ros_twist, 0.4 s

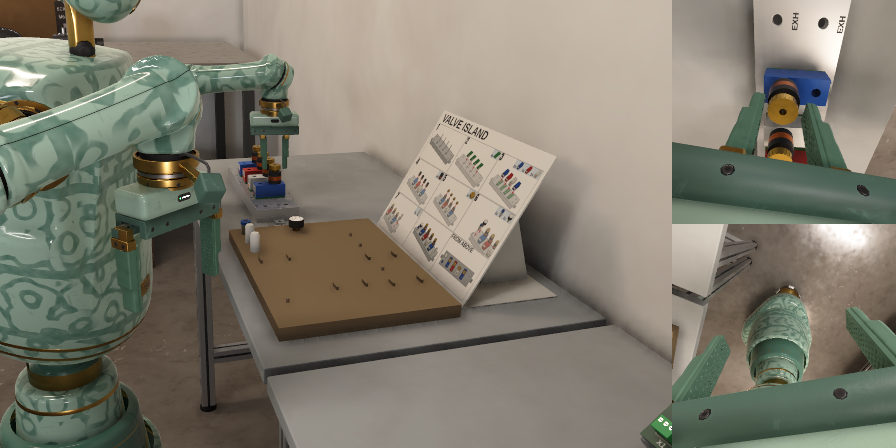R 311 -340 182, 0 0 -100, -50 -86 0, 110. L 302 535 90, 0 0 -100, -98 -21 0, 36. Base. Camera 531 -1057 520, -5 94 -34, 100 6 3

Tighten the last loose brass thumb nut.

right_twist: {linear: {x: 0.000, y: 0.000, z: 0.000}, angular: {x: 0.00, y: 0.00, z: 0.00}}
right_gripper: {position: 0.110}
left_twist: {linear: {x: 0.002, y: 0.000, z: 0.001}, angular: {x: 0.00, y: 0.00, z: 2.24}}
left_gripper: {position: 0.036}
cmd_vel: {linear: {x: 0.000, y: 0.000}, angular: {z: 0.000}}
